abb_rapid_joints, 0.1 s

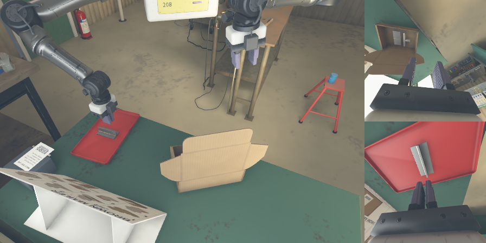R joints 60 71 -103 118 59 -60 4, 342 -363 945, 0 0 -100, -79 61 0, 7. L joints 94 28 -88 102 92 -101 75, 503 103 1250, 0 14 -99, -1 99 14, 40. Torso joints 517. Base. Camera 1081 -187 1605, -71 13 -70, 18 98 -1
T_ROB_R: MoveAbsJ [60.2,70.8,-102.6,117.9,59.0,-60.1,4.1], vmax, fine, tool0;
T_ROB_R: g_MoveTo 6.5;
T_ROB_L: MoveAbsJ [93.8,28.1,-87.6,102.0,92.1,-101.1,74.6], vmax, fine, tool0;
T_ROB_L: g_MoveTo 40.3;
Set_torso [516.9];
Set_base [0.0,0.0,0.0];

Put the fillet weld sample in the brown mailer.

T_ROB_R: MoveAbsJ [57.6,71.7,-104.3,115.4,56.8,-55.7,-2.5], vmax, fine, tool0;
T_ROB_R: g_MoveTo 35.0;
Set_base [0.1,0.1,0.0];
